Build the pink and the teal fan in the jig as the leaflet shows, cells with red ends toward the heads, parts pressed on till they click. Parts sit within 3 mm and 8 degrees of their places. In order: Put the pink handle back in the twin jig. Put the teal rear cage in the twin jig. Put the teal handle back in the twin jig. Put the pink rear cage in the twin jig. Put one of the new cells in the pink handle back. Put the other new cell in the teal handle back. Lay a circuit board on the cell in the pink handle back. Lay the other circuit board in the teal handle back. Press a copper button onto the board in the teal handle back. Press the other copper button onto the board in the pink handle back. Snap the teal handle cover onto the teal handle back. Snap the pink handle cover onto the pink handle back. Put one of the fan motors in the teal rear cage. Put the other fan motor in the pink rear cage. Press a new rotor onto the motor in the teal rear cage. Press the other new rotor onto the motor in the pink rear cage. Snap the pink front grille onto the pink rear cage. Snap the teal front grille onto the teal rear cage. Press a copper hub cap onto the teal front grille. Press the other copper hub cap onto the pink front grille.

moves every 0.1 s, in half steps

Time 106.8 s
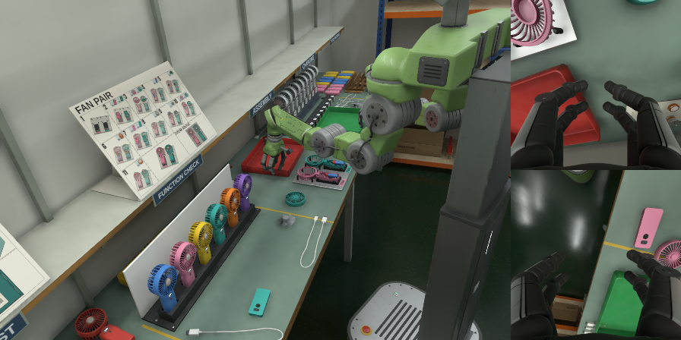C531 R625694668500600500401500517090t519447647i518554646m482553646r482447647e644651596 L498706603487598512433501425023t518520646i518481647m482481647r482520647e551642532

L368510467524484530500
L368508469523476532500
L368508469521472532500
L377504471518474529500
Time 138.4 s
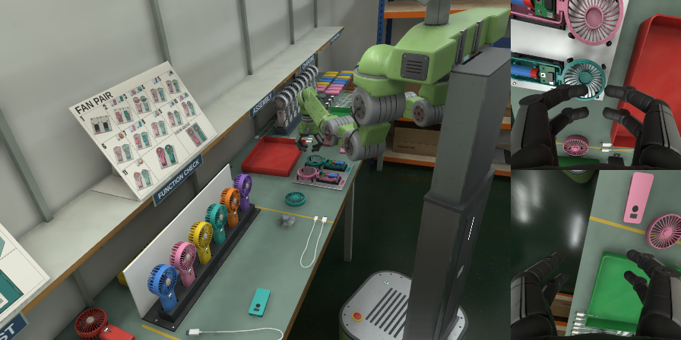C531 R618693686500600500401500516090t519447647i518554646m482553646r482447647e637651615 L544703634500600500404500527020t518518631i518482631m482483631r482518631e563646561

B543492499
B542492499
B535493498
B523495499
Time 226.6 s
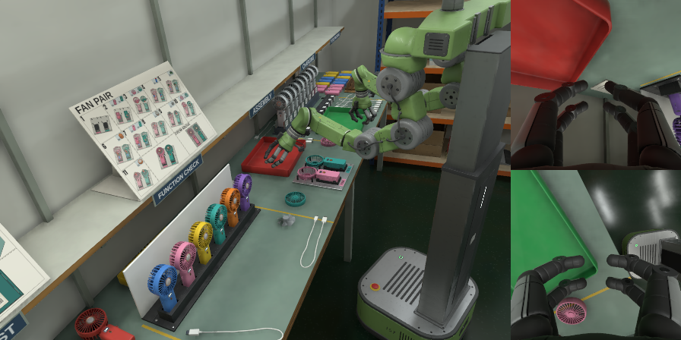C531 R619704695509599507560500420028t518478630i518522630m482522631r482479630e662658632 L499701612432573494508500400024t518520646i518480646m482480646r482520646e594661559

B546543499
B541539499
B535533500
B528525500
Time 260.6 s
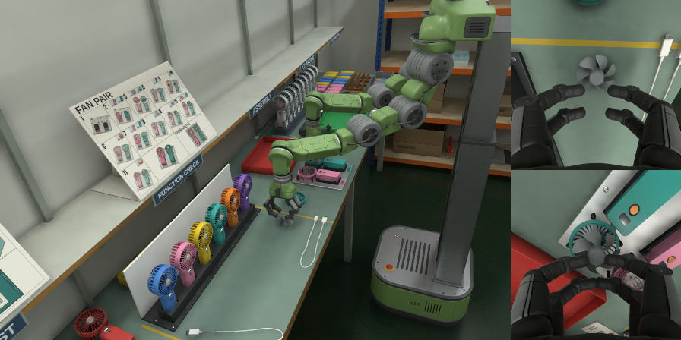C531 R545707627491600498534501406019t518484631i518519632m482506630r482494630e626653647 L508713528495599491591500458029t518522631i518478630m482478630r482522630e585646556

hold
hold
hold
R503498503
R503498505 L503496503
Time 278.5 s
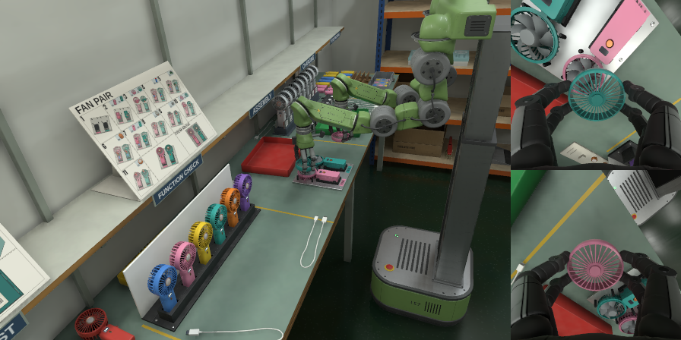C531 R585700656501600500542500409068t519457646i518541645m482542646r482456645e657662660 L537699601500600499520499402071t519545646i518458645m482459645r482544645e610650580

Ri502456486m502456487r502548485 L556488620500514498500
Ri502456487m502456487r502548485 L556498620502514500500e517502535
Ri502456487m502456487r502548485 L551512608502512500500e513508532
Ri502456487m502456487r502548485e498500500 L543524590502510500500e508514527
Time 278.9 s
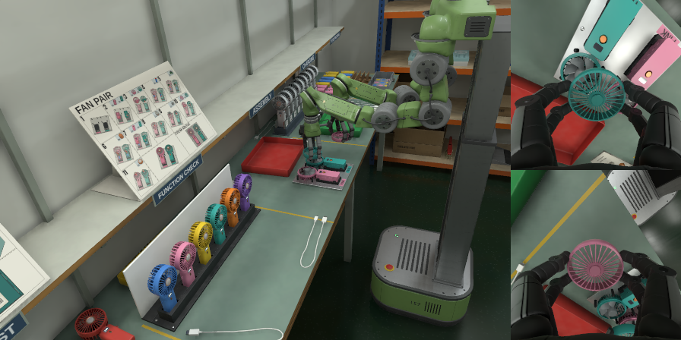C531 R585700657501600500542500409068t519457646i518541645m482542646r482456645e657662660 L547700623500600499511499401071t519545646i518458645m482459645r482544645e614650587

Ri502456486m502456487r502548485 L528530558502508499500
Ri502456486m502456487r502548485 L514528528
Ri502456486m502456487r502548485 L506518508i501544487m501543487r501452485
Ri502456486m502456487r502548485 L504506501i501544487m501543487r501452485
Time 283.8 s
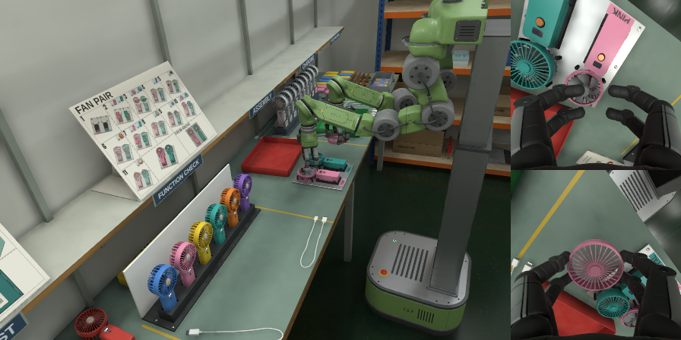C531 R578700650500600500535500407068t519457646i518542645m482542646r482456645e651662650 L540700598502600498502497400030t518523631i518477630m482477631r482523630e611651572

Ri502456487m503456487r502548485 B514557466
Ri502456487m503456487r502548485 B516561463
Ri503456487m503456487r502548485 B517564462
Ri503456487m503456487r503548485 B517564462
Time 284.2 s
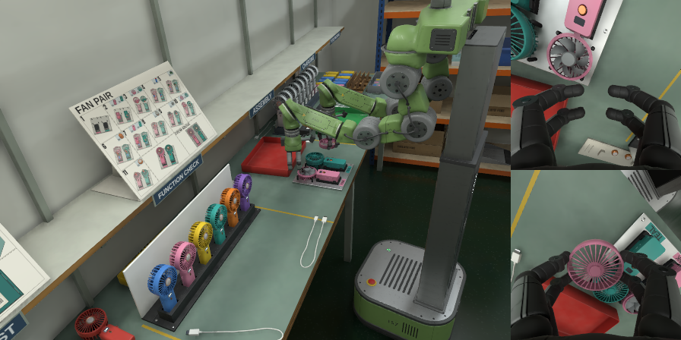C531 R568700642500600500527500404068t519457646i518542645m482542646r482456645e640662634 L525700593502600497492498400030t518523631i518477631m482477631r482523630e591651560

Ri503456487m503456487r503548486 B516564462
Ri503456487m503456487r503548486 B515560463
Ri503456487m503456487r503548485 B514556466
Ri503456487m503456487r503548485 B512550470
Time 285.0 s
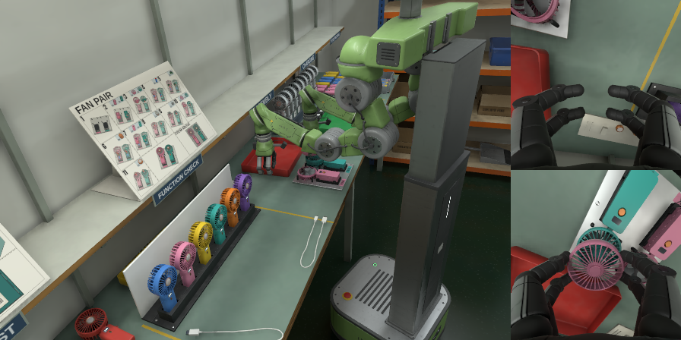C531 R546700630501600500510500401068t519457646i518542645m482542646r482456645e617662610 L496700589502600497476498403030t518523631i518477631m482477631r482523630e557651545

Ri503456487m503456487r503548485
Ri503456487m503456487r503548485
Ri503456487m503456487r503548486
Ri503456487m503456487r503548486
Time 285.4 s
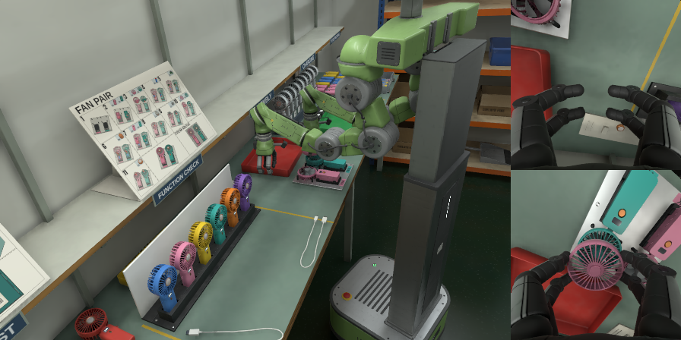C531 R547700631500600500510500400068t519457646i518542645m482542646r482456645e617662610 L497700590501600497475497403030t518523631i518477631m482477631r482523630e556651545

Ri503456487m503456487r503548485
Ri503456487m503456487r503548485
Ri503456487m503456487r503548485
Ri503456487m503456487r503548486
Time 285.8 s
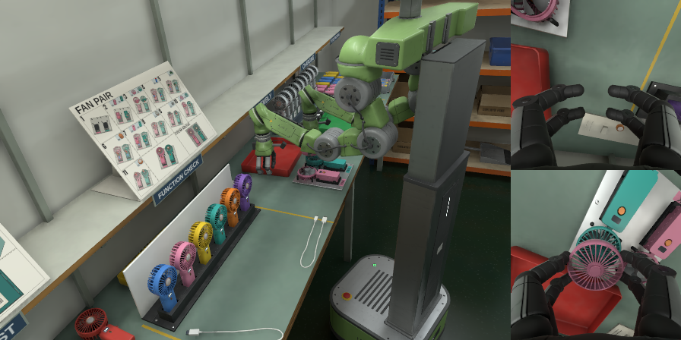C531 R546700630501600500510500400068t519457646i518542645m482542646r482456645e616662610 L496700589502600497476498403030t518523631i518477631m482477631r482523630e556651545

Ri503456487m503456487r503548486
Ri503456487m503456487r503548485
Ri503456487m503456487r503548485 L502500499500498500500
Ri503456487m503456487r503548485 L499506496500488500500
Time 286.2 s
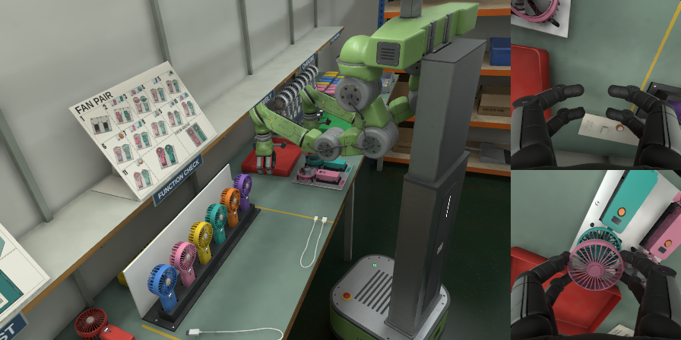C531 R547700630501600500510500400068t519457646i518542645m482542646r482456645e616662610 L496700589502600497477498403030t518523631i518477631m482477631r482523630e556651545

Ri503456487m503456487r503548486 L496514491500474500500
Ri503456487m503456487r503548486 L486520489500452510500
Ri503456487m503456487r503548485 L472524489501432523500
R499500487i503456487m503456487r503548485 L449522496494420544500
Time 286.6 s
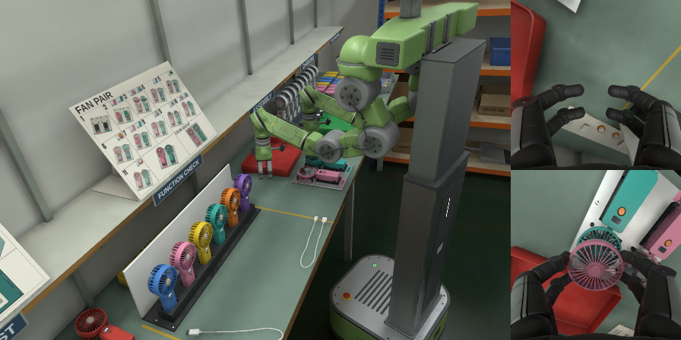C531 R546700630501600500510500400068t519457646i518542645m482542646r482456645e616662610 L491705587493600496515497401030t518523631i518477631m482477631r482523630e557653544

R493500470i503456487m503456487r503548485e498494491 L431518504483418564500
R483502443500502500500i503456487m503456487r503548486e495486485 L418522497470422575500
R474506420i503456487m503456487r503548486 L415532484459428577500
R475506416500502502500i503456487m503456487r503548485 L421530477462432559500
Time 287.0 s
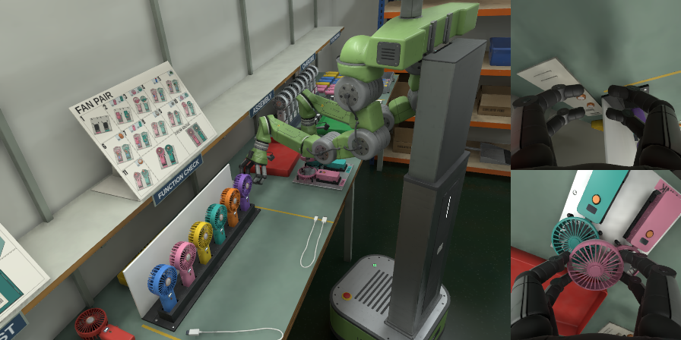C531 R542701617501600500509500400068t519457646i518542645m482542646r482456645e615660607 L474710584458582461565497424030t518523631i518477631m482477631r482523630e554658551

R478506427500502502500i503456487m503456487r503548485 L428522475471436536500
R482506438i503456487m503456487r503548485 L432516474478436522500
R488510456i503456487m503455487r503548486 L438508475489438512500
R494514474i503456487m503455487r503548486 L445498481501442504500
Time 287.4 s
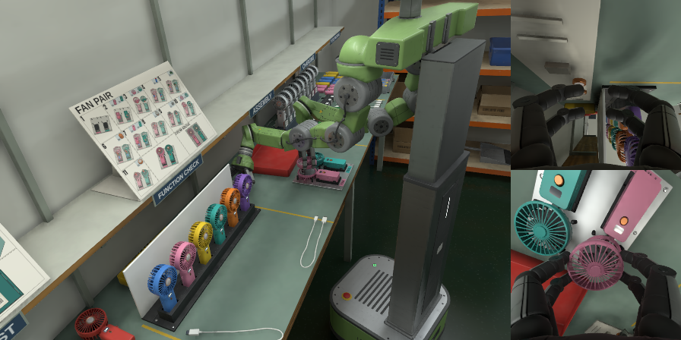C531 R538703606500600500508500400068t519457646i518542645m482542646r482456645e612662603 L460713579472570435592500461030t518523631i518477631m482477631r482523630e536652567

R497514485i503456487m503455487r503548485 L450494484511446498500
R500510490i503455487m503455487r503548485 L459496482515456495500
Ri503455487m503455487r503548486 L468498480519468496500
Ri503455487m503455487r503548486 L481500485517482498500
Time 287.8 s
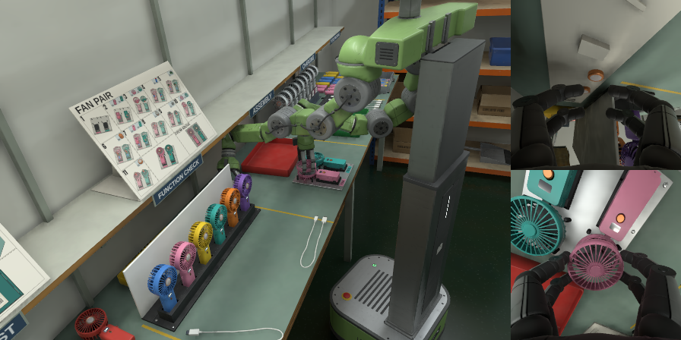C531 R538705605500600500508500400068t519457646i518542645m482542646r482456645e612663603 L452714575493577437599500489030t518523631i518477631m482477631r482523630e517639573

R504498501i503455487m503455487r503548486
Ri503455487m503455487r503548486
Ri503455486m503455486r503548485
Ri503455486m503455486r503548485
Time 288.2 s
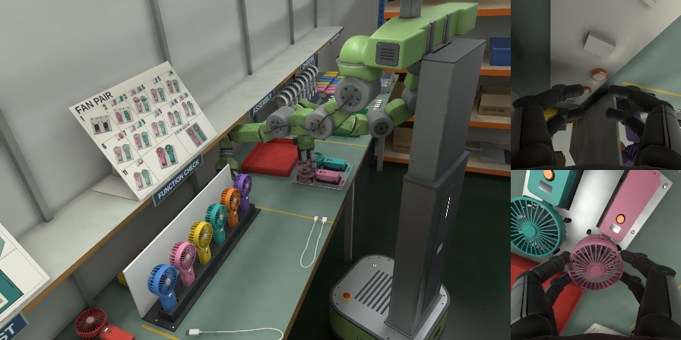C531 R538705605500600500508500400068t519457646i518542645m482543646r482456645e612663603 L452714575494579439599500490030t518523631i518477631m482477631r482523630e515638572

Ri503455486m503455486r503548485 Le505534497
Ri503455487m503455487r503548486
R500498498i503455487m503455487r503548486
Ri503455486m503455486r503548485
Ri503455486m503455486r503548485
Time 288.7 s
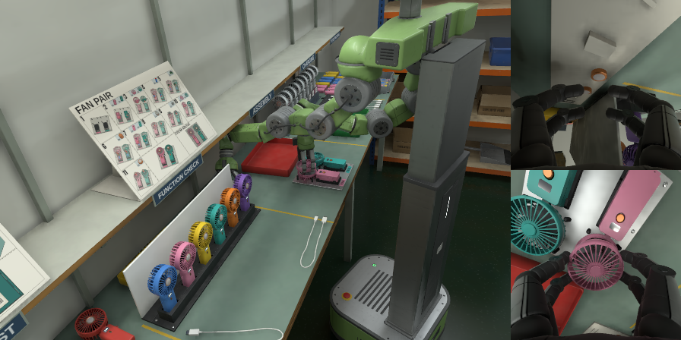C531 R538705605500600500508500400068t519457646i518542645m482543646r482456645e612663603 L452714575494579439599500490030t518523631i518477631m482477631r482523630e516638572

Ri503455486m503455486r503548485
Ri503455487m503455487r503548486
R504502501i503455487m503455487r503548486
R506512499i503455486m503455486r503548485
R506520499502502500500i503455486m503455486r503548485
R506524499i503455486m503455486r503548485
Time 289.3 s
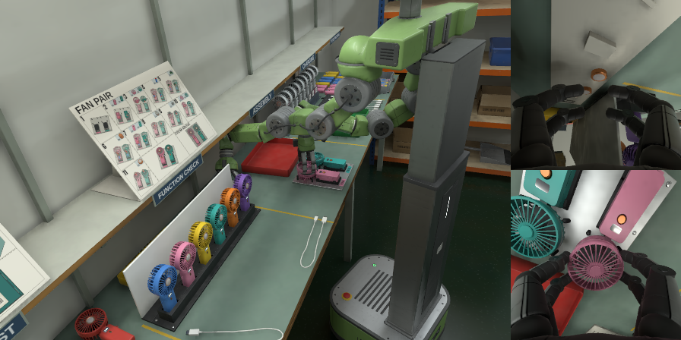C531 R538707605500600501508501400068t519457646i518542645m482543646r482456645e613665603 L452714575494579439599500490030t518523631i518477631m482477631r482523630e516638572

R506522499i503455486m503455486r503548485
R506522499500500502500i503455486m503455486r503548485
R506524499i503455486m503455486r503548485
R508530500i503455487m503455487r503548486
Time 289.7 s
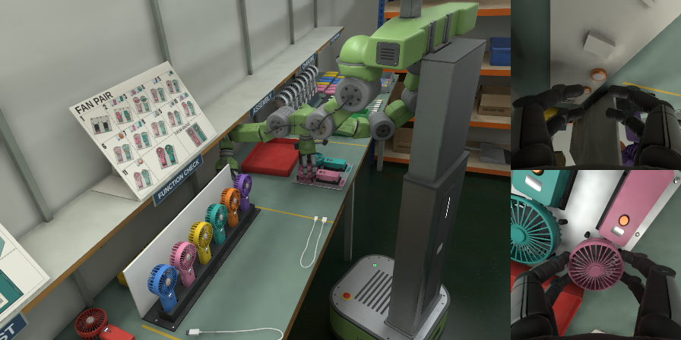C531 R538710605498600501507501400068t519457646i518542645m482542646r482456645e614667603 L452714575494579439599500490030t518523631i518477631m482477631r482523630e516638572

R510534500t500528495i500455484m500455486r500547484
R510534500
hold
hold
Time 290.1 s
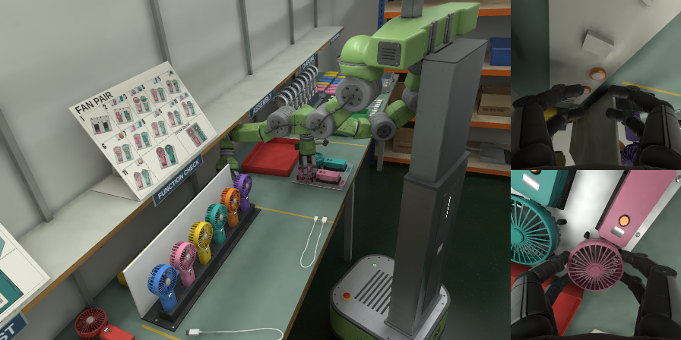C531 R539711604498600501507501400068t519457646i518541644m482542646r482456645e614667603 L452714575494579439599500490030t518523631i518477631m482477631r482523630e515638572

R506516501t499525496i500459488m500459489r500543487 L503510497
R501500502t500512499i500481498m500481498r500521498 L506518493500500502500e508522494
R501498502t500500501i500500501m500500501r500500501 L506524493e506524493
Rt500499501i500501502m500501501r500499502e500498502 L503520497e500518498
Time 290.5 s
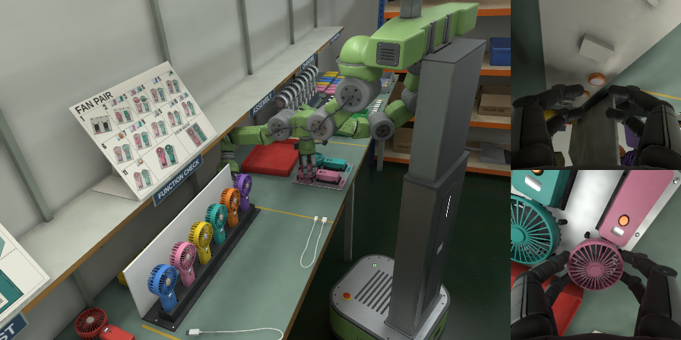C531 R538710604499600501507501400070t519457646i518543645m482543646r482456645e614667603 L452717574493579439599500490030t518523631i518477631m482477631r482523630e516641571

Rt500498501i500501502m500501501 L505512497e498508501
Rt500498500i500500501m500501500r500498501 Le498502500
Rt500497500i500502501m500502500r500497500
Rt500496500i500505500m500505500r500496500 Lt500497500i500503500m500503500r500498500
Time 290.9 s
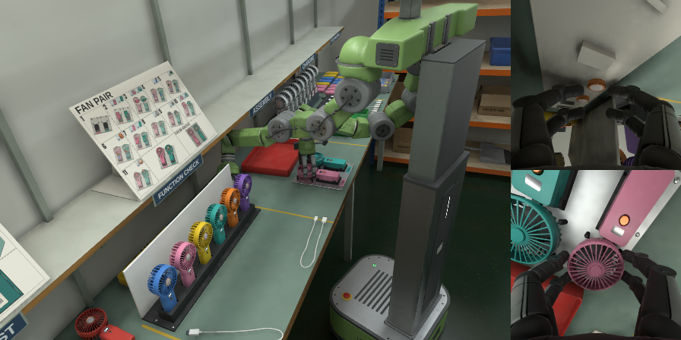C531 R538711605499600501507501400075t519454647i518545647m482546647r482453647e614666603 L453719574493579439599501490030t518523631i518477631m482477631r482523630e517642571

Rt499496500i500506500 Lt500495500i500505500m500505500r500496500
Ri500504500m500503500 Lm500505500r500496500
Ri500501500 Lt500497500i500505500m500505500r500496500
Lt500498500i500505500m500505500r500496500
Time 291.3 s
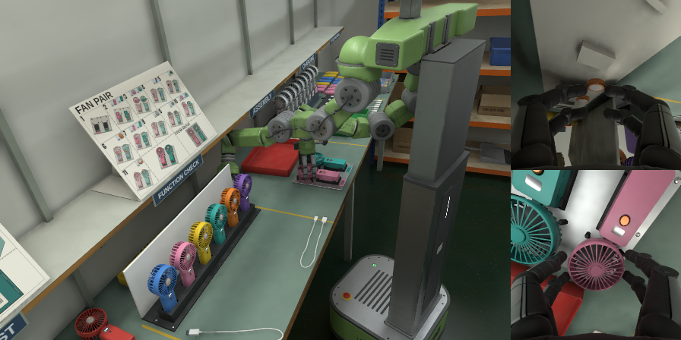C531 R538711605499600501507501400084t518450647i518550647m482550647r482450647e614666603 L453719574493579439599501490021t518518631i518481631m482482631r482519630e517642571

Lt500502500i500501500m500505500r500496501
Li500499500m500505500r500496501
Lm500505500r500495500
Lr500495500
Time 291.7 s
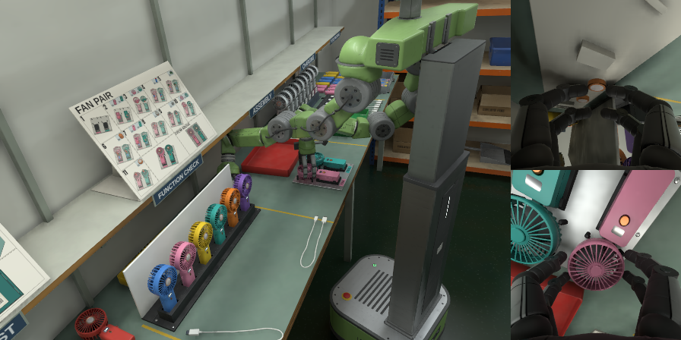C531 R539711605499600501507501400084t518450647i518550647m482550647r482450647e614666603 L453719574493579439599501490023t518520631i518482631m482488631r482514631e517642571

Lt500497499i500504499m500502499r500498499
Lt500494498i500508497m500504497r500496497
Lt500494500i500505500m500501500r500498500
Lt500498500i500501499m500501500r500498500
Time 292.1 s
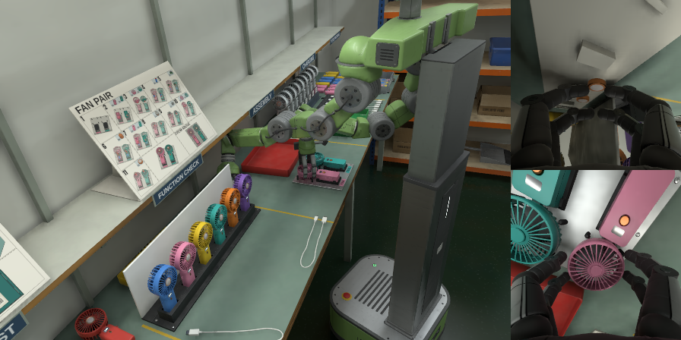C531 R539711605499600501507501400084t518450647i518550647m482550647r482450647e614666603 L453719574493579439599501490019t518518631i518483631m482491629r482510629e517642571

Lt500496498i500505497m500503499r500496499
L502500499
Lt500496498i500507497m500505498r500496498
Lt500495498i500508497r500496498
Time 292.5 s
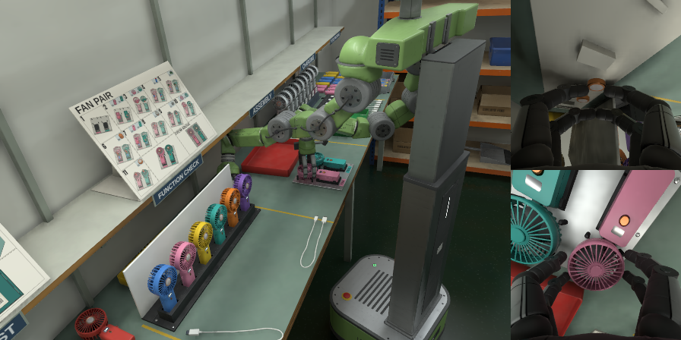C531 R539711605499600501507501400084t518450647i518550647m482550647r482450647e614666603 L453719574493579439599501490018t518517630i518483630m482494628r482507629e516642571

Lt500494498m500504498
Li500509496m500505498r500495498
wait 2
R502484500
R503466503 L504498499
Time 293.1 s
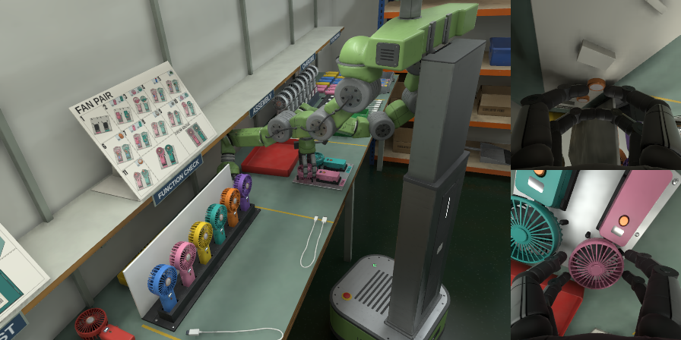C531 R539709605499600501507501400084t518450647i518550647m482550647r482450647e614666603 L453719574493579439599501490018t518517631i518483631m482494629r482507629e516642571

R505456515 L504488499
R510458535500502500500 L506478501498504501500
R520468571 L522474511493518503500
R530480601 L546480523487534503500e574552493
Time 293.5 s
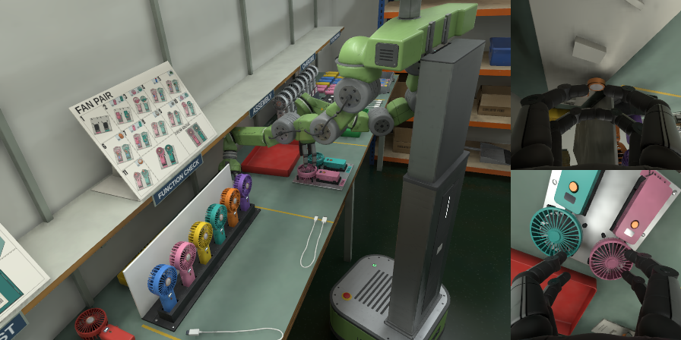C531 R541701615499600501506501400084t518450647i518550647m482550647r482450647e614662605 L455715575488577438598501482018t518517631i518483631m482494629r482507629e520644570

R537492613 L570480535482552506500t500493496i500510495e609578482
R540498610 L584476544480564508500
R546502609 L597476550479572510500
R553504615 L612476557483576510500
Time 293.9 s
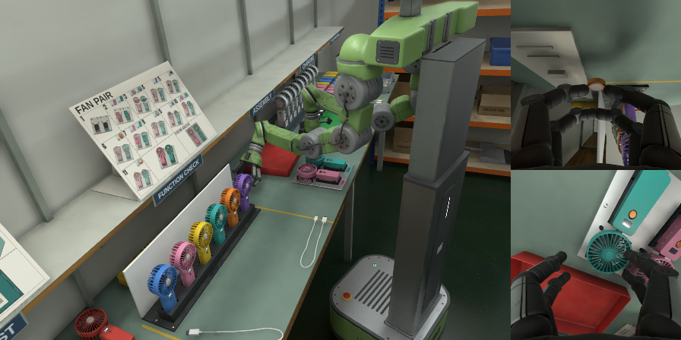C531 R549701638499600500507500400084t518450647i518550647m482550647r482450647e618660610 L471711585455568442580501440018t518517631i518483631m482494629r482507629e545659564

R562504621500500500500 L623474562490576508500
R572504624 L627474565498566500500
R581504620 L624476568504550491500
R586506617 L623482570511534480500
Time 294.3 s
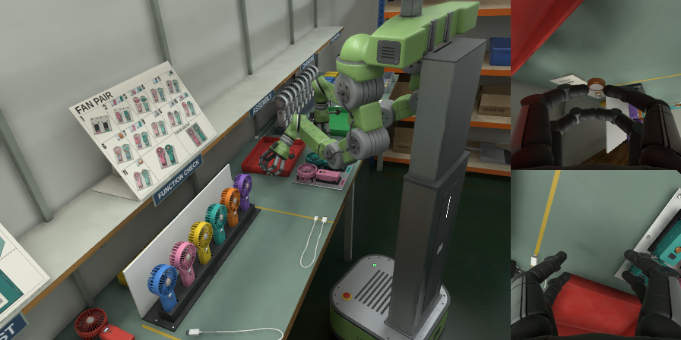C531 R564702663499600499507499400084t518450647i518550647m482550647r482450647e623660617 L496705599436569466548501412018t518517631i518483631m482494629r482507629e565665550

R591506612 L621486571512520474500
R597504605 L621486571513508472500
R598502597 L623486572510500476500
R597502586 L625488570506498483500
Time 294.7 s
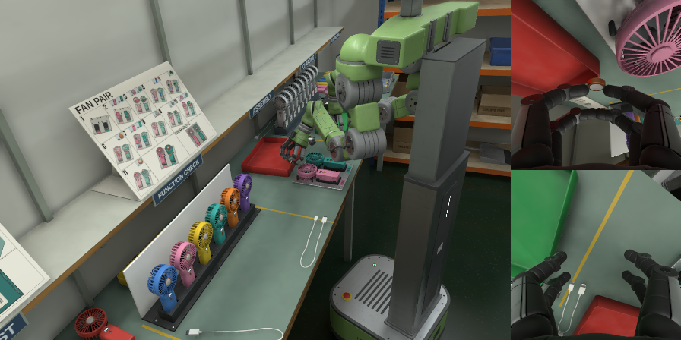C531 R584703684499600499507499400084t518450647i518550647m482550647r482450647e627659622 L521703614447581475543500410018t518517631i518483631m482494629r482507629e569660553

R583502567 L622490568502500492500
R559502545 L615494562500506500500
R535500525 L595498551499510506500
L567502536496514507500
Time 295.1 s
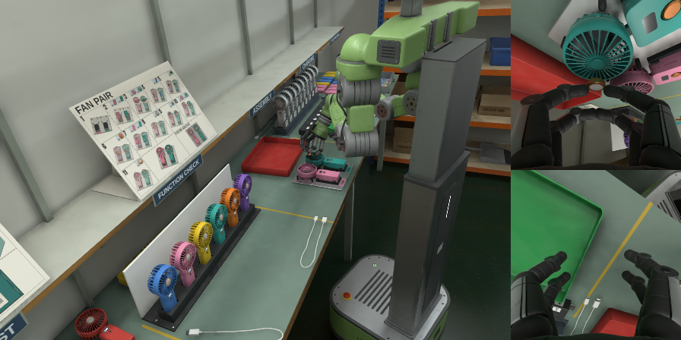C531 R595704693499600499507500400084t518450647i518550647m482550647r482450647e630658626 L542702626444579477538500408018t518517631i518483631m482494629r482507629e574655562

R502498499 L539502519497512505500
L517502506
hold
hold
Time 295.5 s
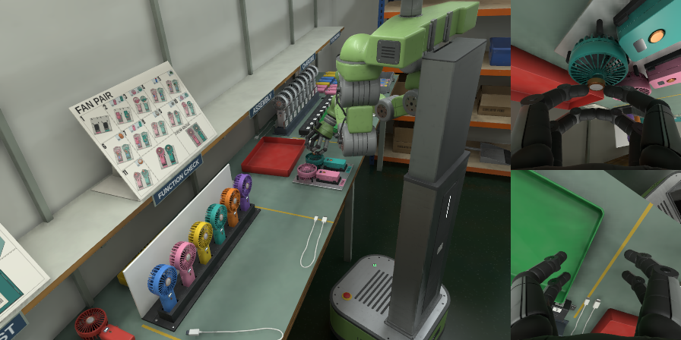C531 R595704693499600500507500400084t518450647i518550647m482550647r482450647e630658626 L545703628442578478534500406018t518517631i518483631m482494629r482507629e576655564

hold
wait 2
R499498498 L497500495
hold
R499498496
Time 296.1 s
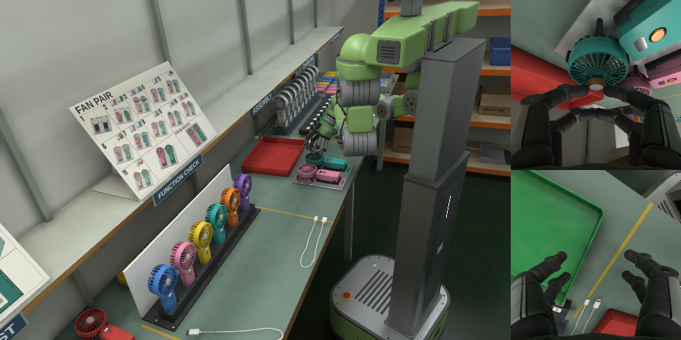C531 R595704693499600500507500400084t518450647i518550647m482550647r482450647e630658626 L545703628442578478534500406018t518517631i518483631m482494629r482507629e576655564

hold
hold
L501506496
L501512494502500499500
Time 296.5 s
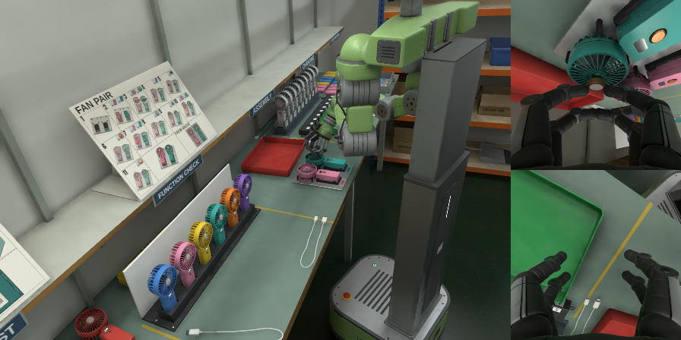C531 R595704693499600500507500400084t518450647i518550647m482550647r482450647e630658626 L545704627442578478534500406018t518517631i518483631m482494629r482507629e576655564

L499516494
L499514496
hold
L500504498i500509496
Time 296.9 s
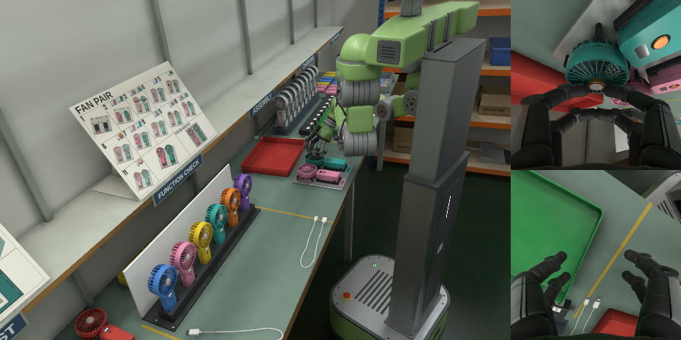C531 R595704692499600500507500400084t518450647i518550647m482550647r482450647e630658626 L545706627442579479534501406018t518517631i518483630m482494629r482507629e576656563

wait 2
L501504496t500489494i500515493m500510494r500490494
Lt500484490i500523486m500517487r500482487
L499510494t500482488i500525484m500519485r500480485
L497516493t500481488i500527484m500521485r500479485
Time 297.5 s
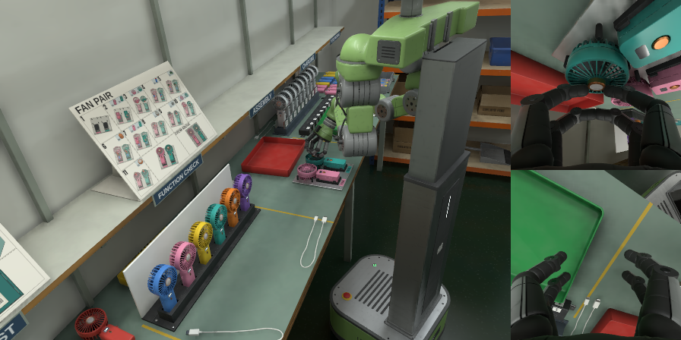C531 R595704693499600500507500400084t518450647i518550647m482550647r482450647e630658626 L545706627442579480534501406018t518517630i518483630m482495628r482506628e576656563

L496524491
L494530488
L494532488
hold
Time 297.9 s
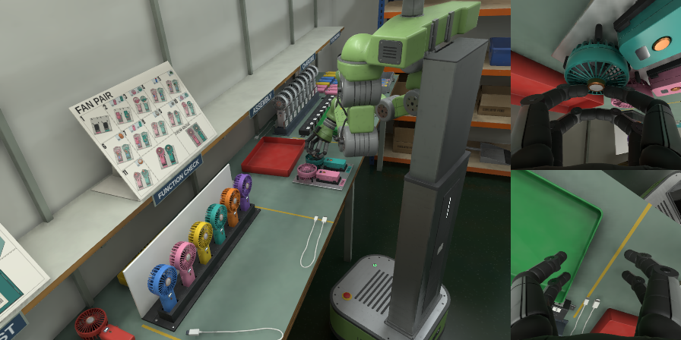C531 R595704692499600500507500400084t518450647i518550647m482550647r482450647e630658626 L545707627443580481534502406018t518517630i518482630m482495628r482506629e575657562

hold
L497514493t500486492i500521489m500516489r500484489
L500500498t500495498i500508497m500506497r500494497
L500498498t500501500i500501500m500500501r500500501e503504505
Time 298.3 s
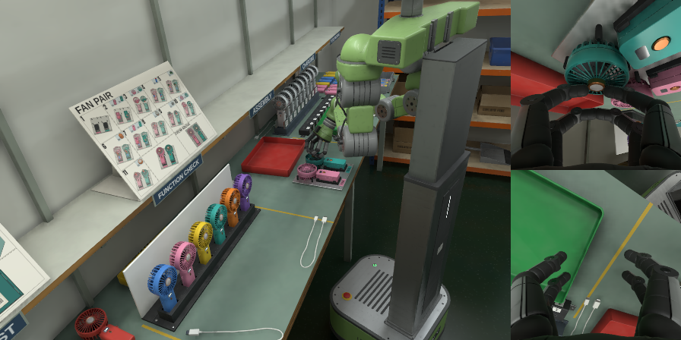C531 R595704693499600500507500400084t518450647i518550647m482550647r482450647e630658626 L545706627443580480534501406018t518517631i518483630m482495629r482506629e576656563

L500498498t500501499i500499500m500499500r500501500
R501496496 Lt500502499i500497500m500498499r500501499
Lt500502500i500496501m500498499r500502499
Lt500505500i500494500m500493500r500507500
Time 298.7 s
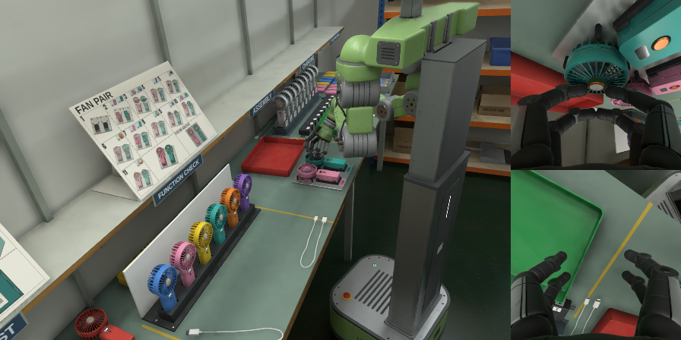C531 R595704693499600500507500400084t518450647i518550647m482550647r482450647e630659626 L545706627442579479534500406023t518519630i518481630m482493629r482508629e576657563

L499496498t501506500i500492500m500485501r500514501
L499488498t501503500i500495500r500513501
L495478495t501497501i500501501m500493501r500506501
L475474486500492498500t500501501i500498501m500493501r500507501
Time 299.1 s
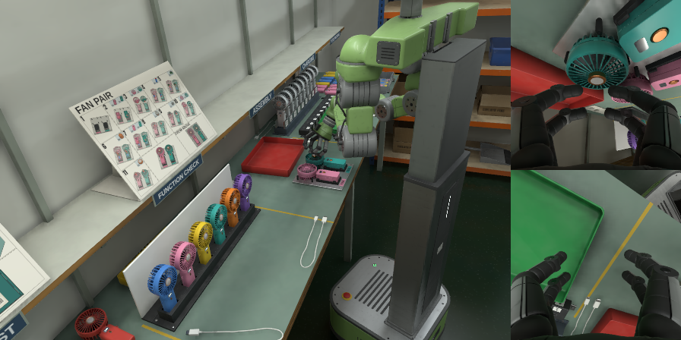C531 R595704693499600500507500400084t518450647i518550647m482550647r482450647e630659626 L544703627442579479535500406030t519522630i518476631m482480630r482520630e576656563

L448476476500486498500t500508502i500492501m500490501r500510500
L416480466500478498500t500513504i500486508m500484506r500515506
L391484456500476498500t500514509i500482515m500482513r500518513
L376490450500478502500t500516514i500483514m500483515r500516515
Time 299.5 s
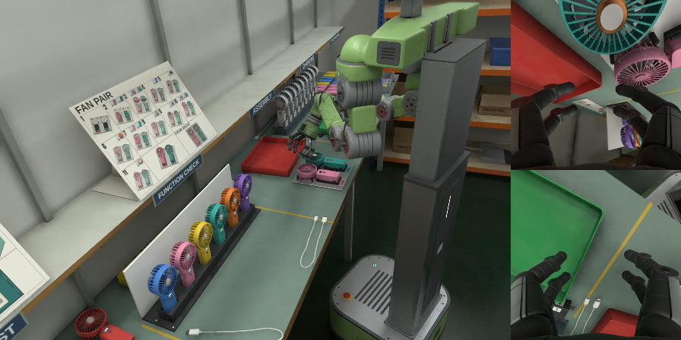C531 R594704693499600500507500400084t518450647i518550647m482550647r482450647e630659626 L526700620448580471548500412061t519536637i518459642m482462639r482538640e570655562

L373496448497484505500i500491508m500489510r500511510
L371504445493494511500
L373510448492506517500
L375520446489516522500
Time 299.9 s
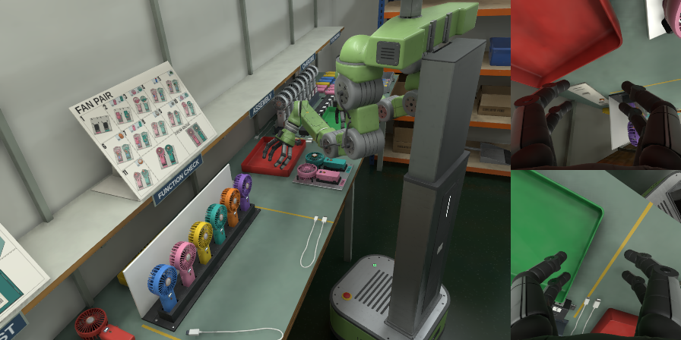C531 R594704693499600500507500400084t518450647i518550647m482550647r482450647e630659626 L499701609443575466550500414076t519545647i518454646m482454646r482546646e564659559

L377524447488522524500t500501500
L377524447488522524500
L375522448491518521500
L375520448494510515500
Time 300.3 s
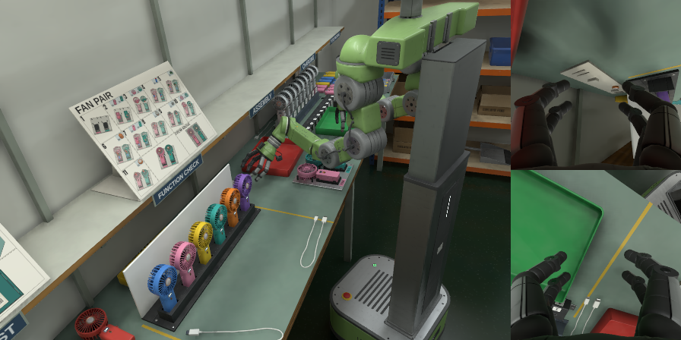C531 R594704693499600500507500400084t518450647i518550647m482550647r482450647e630659626 L473706598429564469540499408076t519546647i518454646m482454646r482546646e560665553

L373518446498502508500
L373512446500496502500
L375510444503492497500
L386506444507492489500
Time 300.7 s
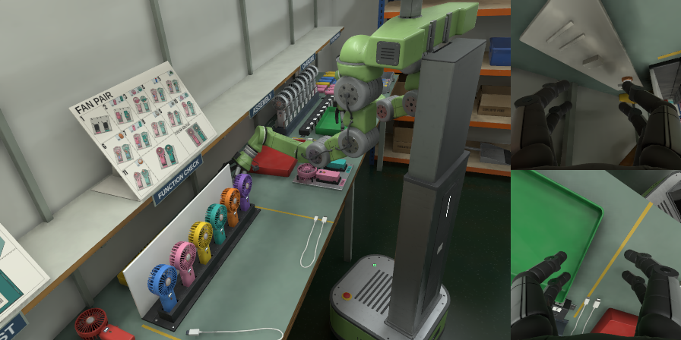C531 R594704693499600500507500400084t518450647i518550647m482550647r482450647e630659626 L448709587431564466544499410076t519546647i518454646m482454646r482546646e549664555

L400504446508494483500
L428500456510502482500
L458500470510506484500
L483500484507506489500
